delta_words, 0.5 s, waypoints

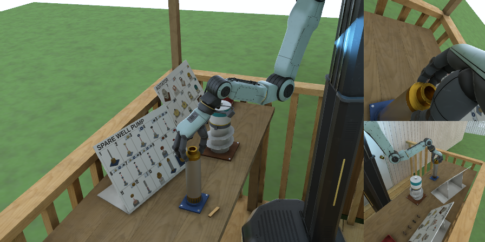R 6 753 1067, 0 100 -1, -90 0 -43, 50, tips 16 20 148, 32 88 150, 8 90 150, -13 52 67. Base. Camera 994, -2 50 87, 100 4 0

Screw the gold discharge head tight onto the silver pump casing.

R right 0 cw 1 open 4t500498500i500502500m500502500r500500500 B500500500
